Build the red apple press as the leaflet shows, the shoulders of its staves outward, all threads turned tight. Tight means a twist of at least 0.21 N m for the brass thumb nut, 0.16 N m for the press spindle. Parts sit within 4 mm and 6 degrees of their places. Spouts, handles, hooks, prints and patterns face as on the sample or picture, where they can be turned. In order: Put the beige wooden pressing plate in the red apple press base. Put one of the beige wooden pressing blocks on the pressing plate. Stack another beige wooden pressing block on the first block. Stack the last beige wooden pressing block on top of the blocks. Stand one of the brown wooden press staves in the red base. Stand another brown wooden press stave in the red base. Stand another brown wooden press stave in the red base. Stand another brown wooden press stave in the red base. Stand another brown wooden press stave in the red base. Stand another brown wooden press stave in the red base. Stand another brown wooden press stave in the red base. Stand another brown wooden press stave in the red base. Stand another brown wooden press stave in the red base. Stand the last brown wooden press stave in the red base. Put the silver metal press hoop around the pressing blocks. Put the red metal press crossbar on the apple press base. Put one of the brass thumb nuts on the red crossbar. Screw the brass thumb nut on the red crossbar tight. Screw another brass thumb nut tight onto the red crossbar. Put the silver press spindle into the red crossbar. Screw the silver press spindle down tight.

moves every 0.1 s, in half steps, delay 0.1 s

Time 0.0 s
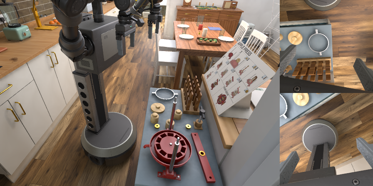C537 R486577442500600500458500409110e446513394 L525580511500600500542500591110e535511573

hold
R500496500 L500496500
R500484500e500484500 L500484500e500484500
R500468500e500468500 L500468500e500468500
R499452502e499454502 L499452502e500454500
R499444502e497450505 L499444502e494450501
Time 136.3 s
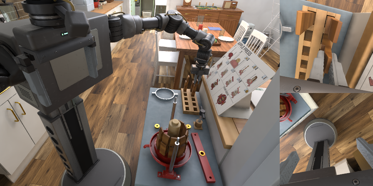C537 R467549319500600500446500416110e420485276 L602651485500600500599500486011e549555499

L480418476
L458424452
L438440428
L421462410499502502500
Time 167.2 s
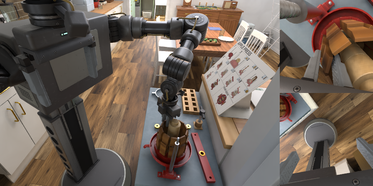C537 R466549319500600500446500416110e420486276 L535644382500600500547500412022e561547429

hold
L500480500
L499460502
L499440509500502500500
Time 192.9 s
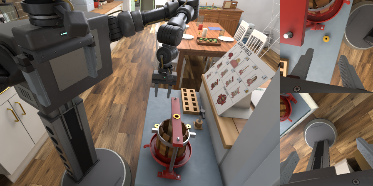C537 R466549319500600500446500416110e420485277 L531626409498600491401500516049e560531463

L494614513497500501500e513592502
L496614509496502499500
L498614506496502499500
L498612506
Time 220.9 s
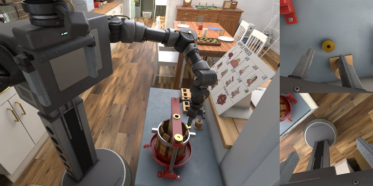C537 R467549319500600500446500416110e420485277 L577673411500600501547500588046e562570459

L501528503498490499500
hold
hold
hold
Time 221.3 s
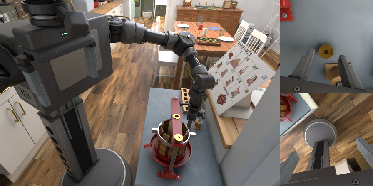C537 R466549319500600500446500416110e420485277 L577678412500600500541500591046e561574460

L498512499
L498526499
L497534501
L498528499
L498518499
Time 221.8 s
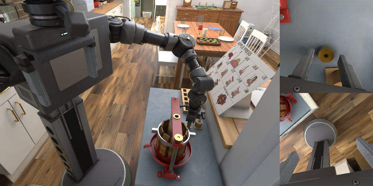C537 R467549319500600500446500416110e420485277 L577682412500600500541500591046e560577459

hold
hold
hold
L500498500500500500460
L500498500500500500460
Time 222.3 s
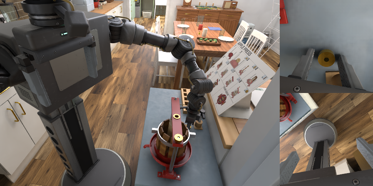C537 R466549319500600500446500416110e420485277 L576684412500600500541500591046e560578458

L500500500500500500460
L500500500500500500461
hold
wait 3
L500480500500506500500
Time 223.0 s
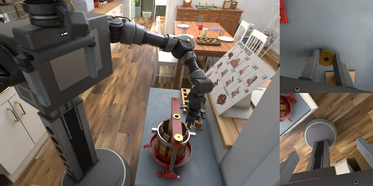C537 R467549319500600500446500416110e420485277 L576684412500600500541500591027e560578458

L498456499500516500500e507466507
L495424497500538500500e511444512
L486404495500562500500e511432515
L480394494500580500500e511422512
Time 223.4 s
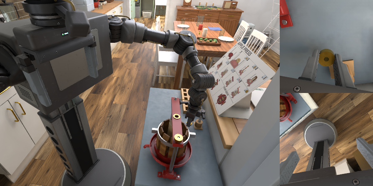C537 R467549319500600500446500416110e420485277 L576674411500600500556500583027e561572460

L477392491500592500500e509422508
L477398491502598501500
L477406491502598501500
L477410491502600501500
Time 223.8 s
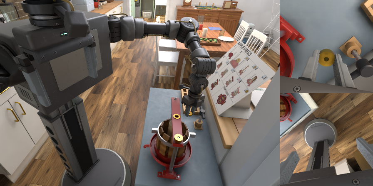C537 R466549319500600500446500416110e420485277 L571653410500600500594500533027e562558463

L478414493501598498500
L478414493500598500500e495434504
L478414493500598500500e493430500
L477414491502598501500e490418493
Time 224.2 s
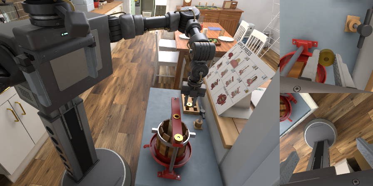C537 R467549319500600500446500416110e420485277 L567636408500600500594500467027e562545464

L473414489501598498500e487422491
L467412487500598500500e485430494
L460410485500598500500e482430495
L447416478500592500500e476418481
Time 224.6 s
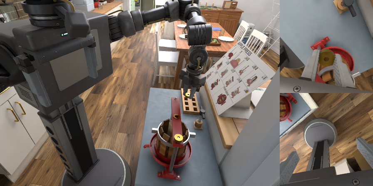C537 R467549319500600500446500416110e420485277 L562619406500600500552500415027e559530463

L434428472500588500500e476424471
L431458470502568501500e483450464
L438488470502548501500
L460514480500528500500
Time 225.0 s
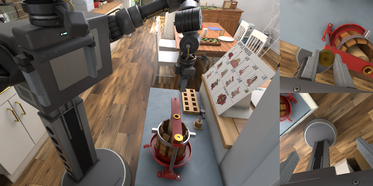C537 R466549319500600500446500416110e420485277 L549607400501600500501500400027e555516458

L482526490499514502500
L496522499
hold
hold
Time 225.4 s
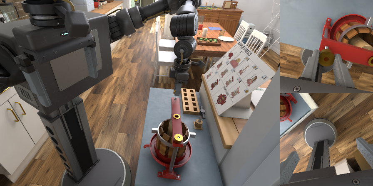C537 R467549319500600500446500416110e420485277 L546611398500600500491500400027e556518454

hold
hold
hold
L502500501
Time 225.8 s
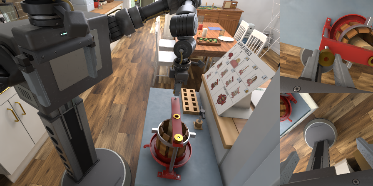C537 R466549319500600500446500416110e420485277 L545611398500600500492500400027e556518454

L502504501
L500510500
L498512499
L501512498
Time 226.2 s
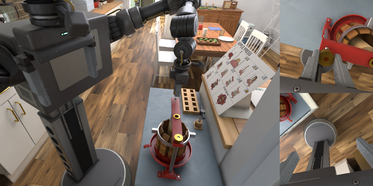C537 R466549319500600500446500416110e420485277 L546612398500600500492500400027e557519454

L501512498
L500512500
L500510500
L500510500500512500500
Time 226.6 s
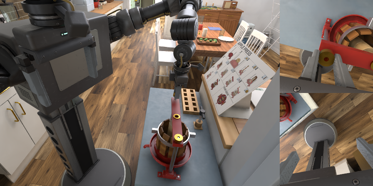C537 R467549319500600500446500416110e420485277 L546614398500600500492500400027e557520453

L500508500500528500500
L499508502500540500500
L500508500500542500500
L500508500500544500500e501500496
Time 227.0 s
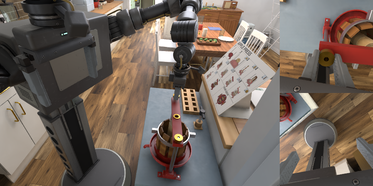C537 R467549319500600500446500416110e420485277 L546616398500600500473500404027e558522453

L500508500498542499500e499498497
L499504502498528499500
L500504500498512499500
L500504500500504500500
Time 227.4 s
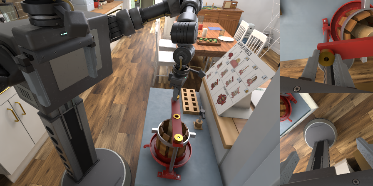C537 R466549319500600500446500416110e420485277 L546617398500600500451500413027e558522452

hold
hold
L500504500500544500500
L500504500500592500500
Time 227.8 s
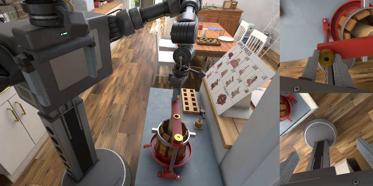C537 R466549319500600500446500416110e420485276 L546617398500600500448500415027e558522452

L500504500500618500500e500498500
L500504500500622500500
L498504499500622500500
L498504499500624500500e500496500
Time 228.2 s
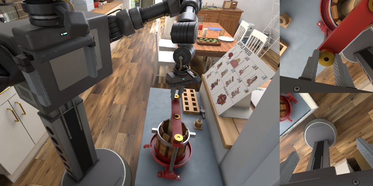C537 R466549319500600500446500416110e420485277 L546617398500600500403500476027e558521452

L498504499498622499500
L497504501500614500500
L497504501500576500500e500498500
hold
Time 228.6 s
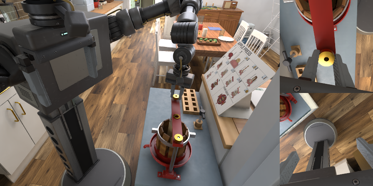C537 R467549319500600500446500416110e420485277 L546617398500600500415500553027e557521452

hold
hold
L500500500
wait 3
L500500500500500500511
hold
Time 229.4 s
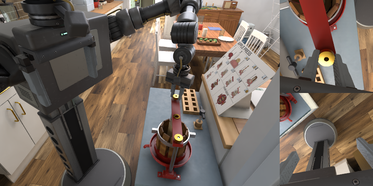C537 R466549319500600500446500416110e420485277 L546617398500600500419500558027e557520452

hold
hold
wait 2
L481502492500480500500
L464504482500462500500
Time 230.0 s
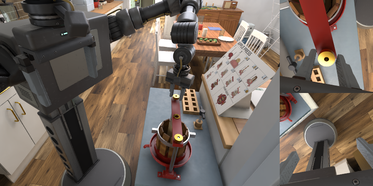C537 R466549319500600500446500416110e420485277 L546617398500600500419500559038e557520452

L459504479500450500500
L460502485499450502500
L464500500502450501500
L470500511500450500500
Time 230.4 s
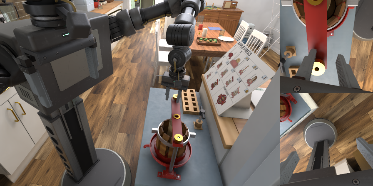C537 R467550318500600500446500416110e420485277 L540618394500600500405500532038e557520446

L483500518500448500500e499494504
L492502526502448501500e500494517
L501502530502448501500e500496524
L509502530500448500500
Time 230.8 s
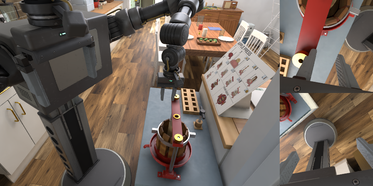C537 R466549319500600500446500416110e420485277 L535618396500600500400500499037e557520446

L514500522500448500500
L524500519501446498500
L534500504500448500500
L536500493500448500500
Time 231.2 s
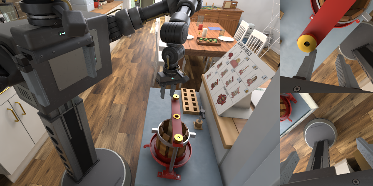C537 R466549319500600500447500416110e420485277 L536618401500600500407500464038e557521451

L535500480501450498500
L539500468499450497500e500498483
L535500459498452499500
L530500455498450499500
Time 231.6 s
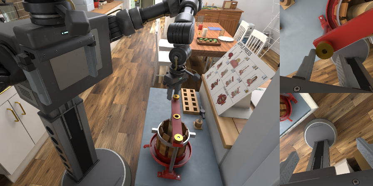C537 R466549320500600500447500415110e420485277 L543618399500600501425500433038e558521451

L519500457498450499500
L508500460497450501500
L493500464497452501500
L483498472499450502500
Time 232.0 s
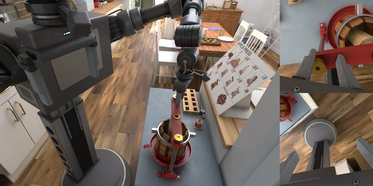C537 R467549319500600500447500416110e420485277 L549618392500600500452501412039e558522446

L475498483500450500500e498498482
L469498496499448502500e498496489
L468498507500448500500
L472498512500448500500
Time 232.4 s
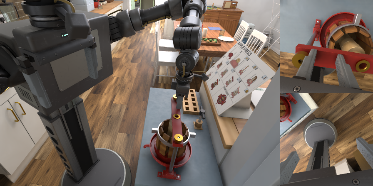C537 R467550318500600500446500416110e420485277 L546618387500600500485500401038e558522442

L481500521502448501500
L488500528502448501500
L501500534502450501500
L512500535502450501500
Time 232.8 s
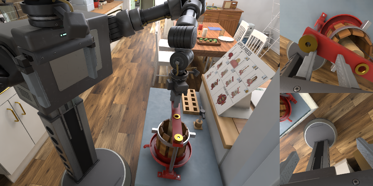C537 R466549318500600500446500416110e420485277 L542618390500600499520499402038e558523443

L525500534502450501500
L538500533503450499500e500498536
L545500526501450498500
L544500520501450498500
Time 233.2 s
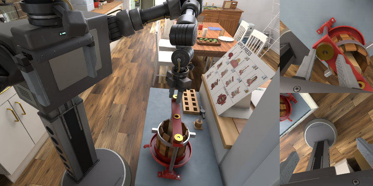C537 R466549319500600500447500415110e420485277 L545618396499600500553500415038e559524450

L540498513501450498500
L539498503499450497500
L534498489498450499500
L524498480498450499500
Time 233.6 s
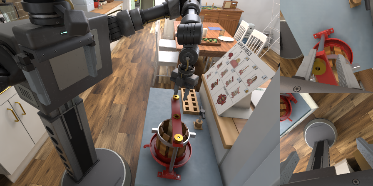C537 R466549320500600500447500415110e420485277 L552618401500600501579501438039e559525455

L511500476500448500500
L499500470498448499500e501500474
L486500467497450501500e501498474
L479500471499450502500
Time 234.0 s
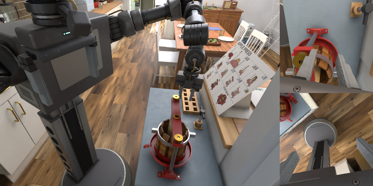C537 R467549320500600500447500416110e420485277 L557618397500600501595500469037e559526453

L476500481499450502500
L470500494499450502500
L469500510500450500500
L468498519500450500500
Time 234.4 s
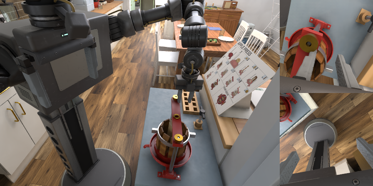C537 R467550318500600500446500416110e420485276 L553619393500600500600500503038e560526449

L465500530501450503500
L462500537502452504500
L474500531502470501500
L489500512500488500500
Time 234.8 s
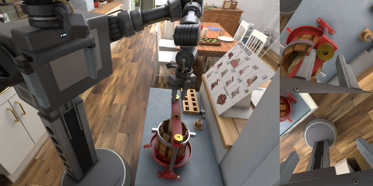C537 R466549318500600500446500416110e420485276 L547619397500600500593500537038e560528453

Le497492498
hold
hold
hold
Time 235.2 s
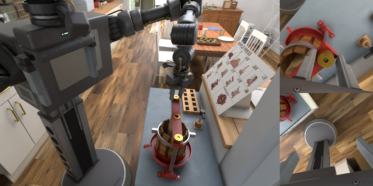C537 R467549319500600500447500415110e420485277 L546619398500600500590500543038e559527453

L501498503500500500462
L501500503
L500500500
hold
